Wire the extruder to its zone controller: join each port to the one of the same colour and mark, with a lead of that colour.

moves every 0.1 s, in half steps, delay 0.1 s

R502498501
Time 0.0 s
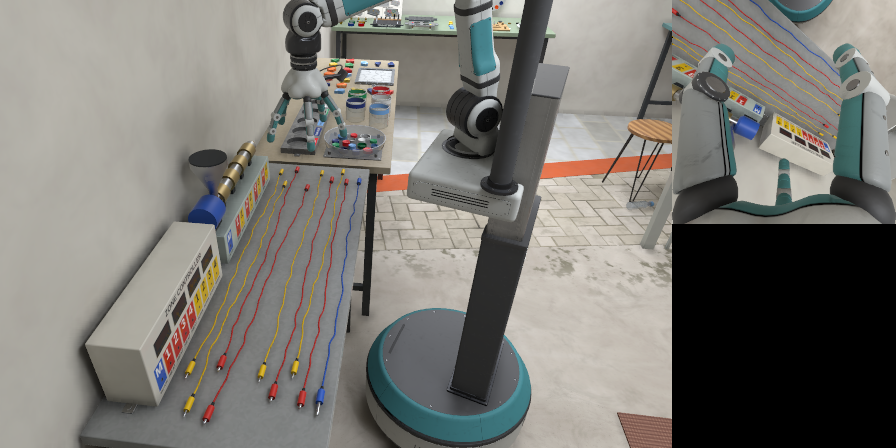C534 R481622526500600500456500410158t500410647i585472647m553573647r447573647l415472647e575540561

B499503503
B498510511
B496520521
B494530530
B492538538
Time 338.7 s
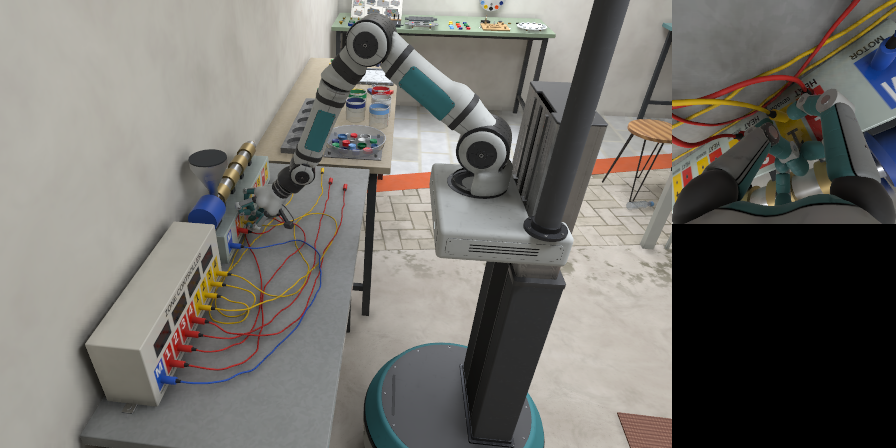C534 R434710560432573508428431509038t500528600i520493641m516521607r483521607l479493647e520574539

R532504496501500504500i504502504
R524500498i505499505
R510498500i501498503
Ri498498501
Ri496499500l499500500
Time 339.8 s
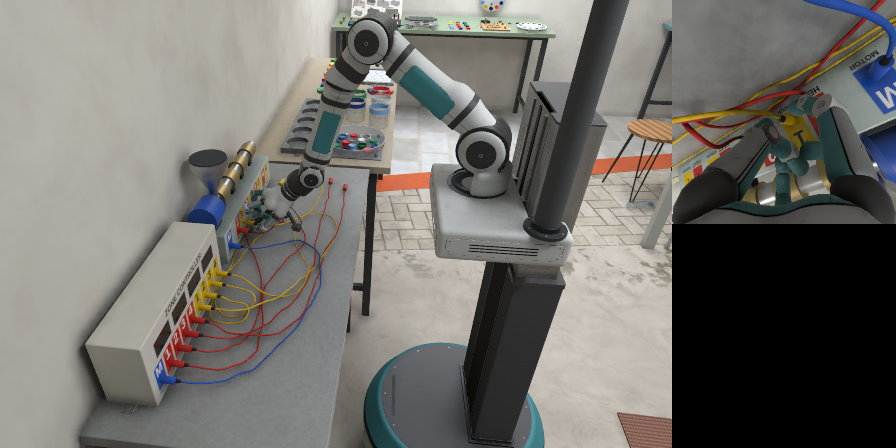C534 R439711559430571508430430509038t500528600i522493646m516521607r483521607l479493647e520573540

R502498501
hold
Ri496501500l504502500
Ri490503500l510504500
hold
Ri488504498l511504498
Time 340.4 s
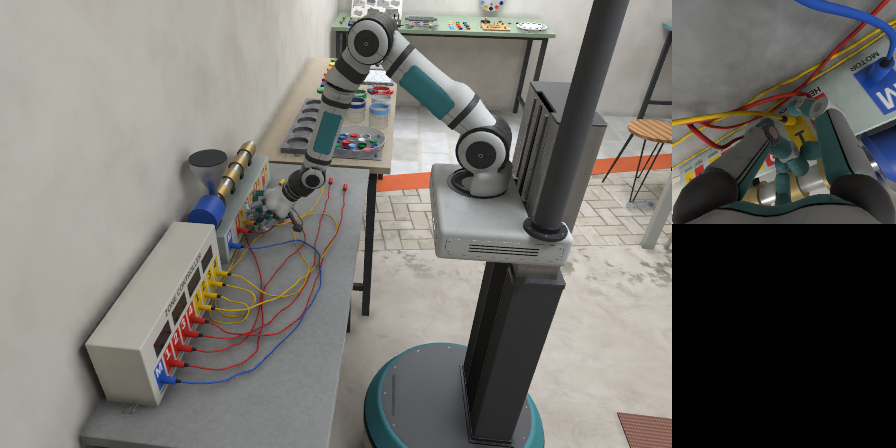C534 R440711559430571509430430509038t500528600i516495648m516521607r483521607l484495648e521573540

Ri489503496l511503496
hold
Ri491503495l511503495
Ri486504493l515504492
Ri483504490l517504491
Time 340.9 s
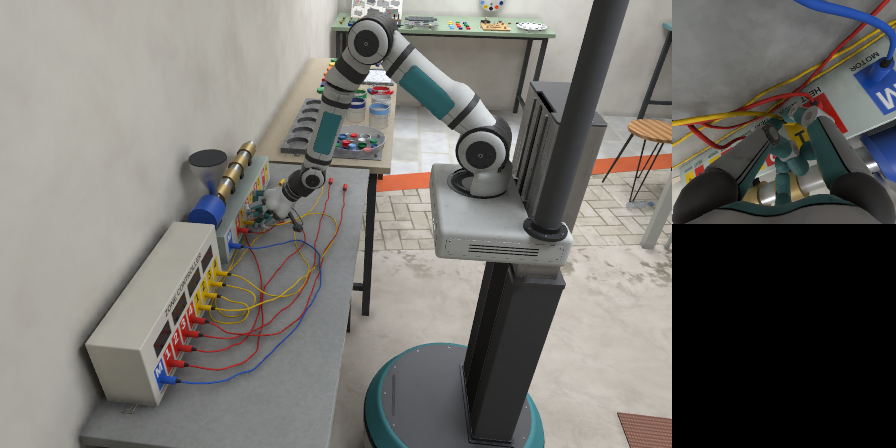C534 R440711559430571509430430509038t500528600i510498647m516521607r483521607l491498647e521573540

Ri481504488l518504489
Ri479503486l520504486
Ri479502486l521503486
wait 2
R496496501
R492494502
R486494501500500502500
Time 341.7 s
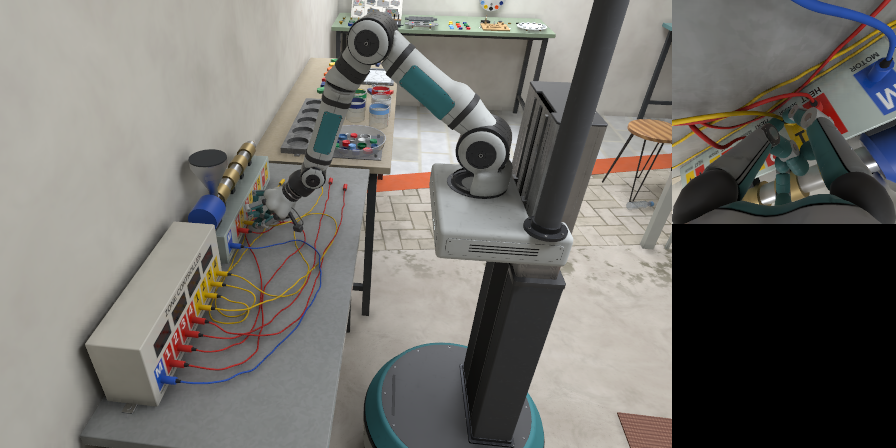C534 R440711559430571508429430509038t500528600i509498647m516521607r483521607l492498647e521573540

R478494503i495501497l504501497
R474494504i491504494l507504494
R470494505i486509490l510509491
R470494505i482514486l515515488
R470494505i484517486l514519488
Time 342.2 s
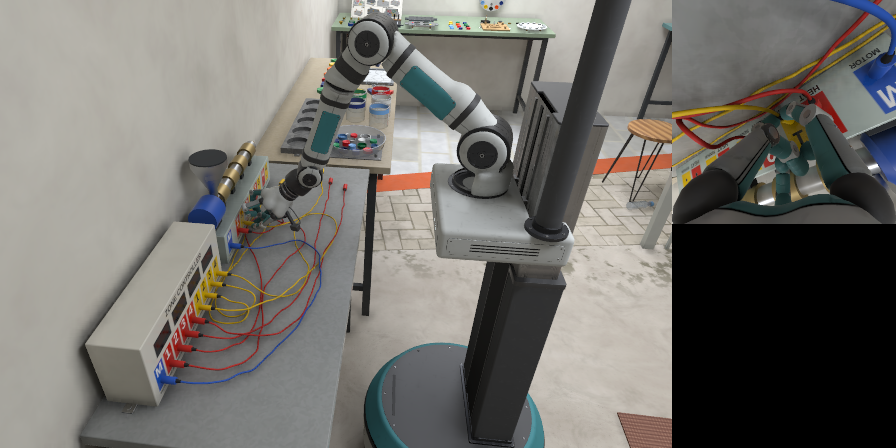C534 R438711559431572508429431509038t500528600i509493646m516521607r483521607l491492646e520573540

R471494507i485520486l512520490
Ri486520487l511520491
hold
hold
R478490503
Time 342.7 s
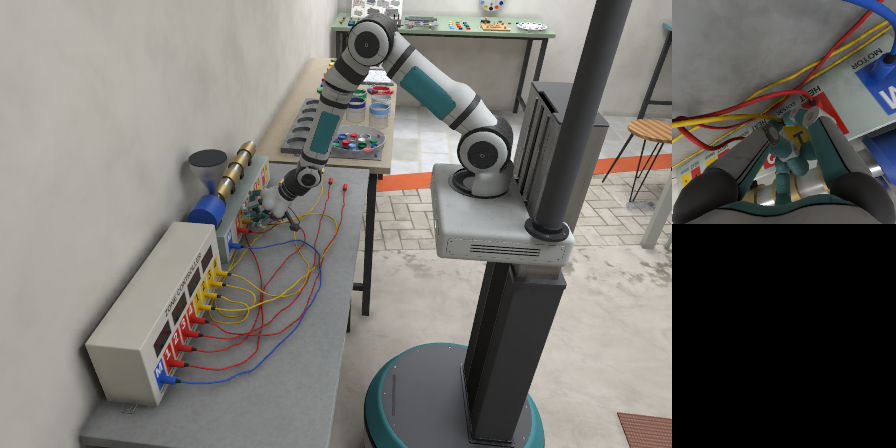C534 R438711559431572508428431509038t500528600i508500645m516521607r483521607l490499646e520574540

R486492503
R496492501
R504492501i496496500l507498498
R506492501i493488500l512494496
R508494500i492486500l518490493
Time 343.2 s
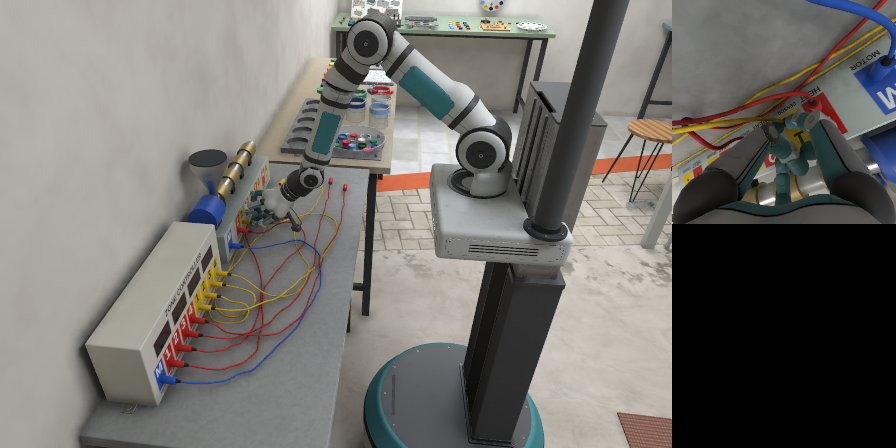C534 R439711559430571509430430509038t500528600i508504645m516521607r483521607l490501647e520573540

Ri489487497l522492488
R510502500i486488494l523495486
Ri482491490l522499485
Ri481493488l521502486
Ri510497501l490497501
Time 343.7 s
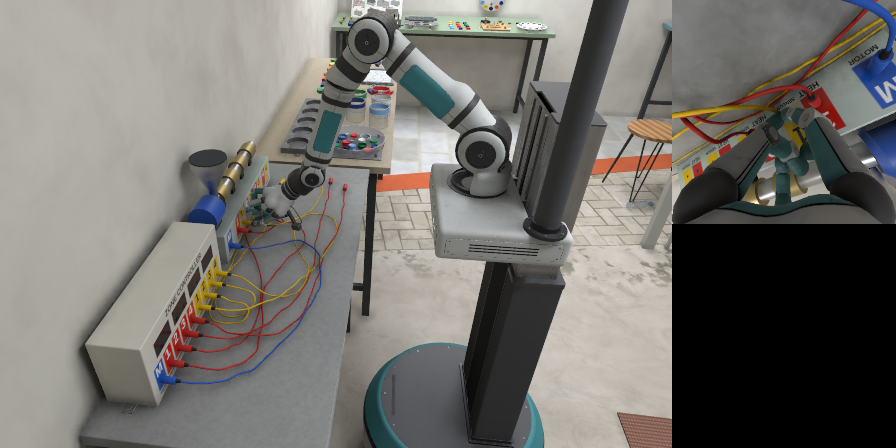C534 R439710560429570509431428509038t500528600i507496646m516521607r483521607l496495645e521572540

Ri510498501
Ri510498501l491495501
Ri511497502l491495500
Ri505499501l492499501
Ri502500500l494502501
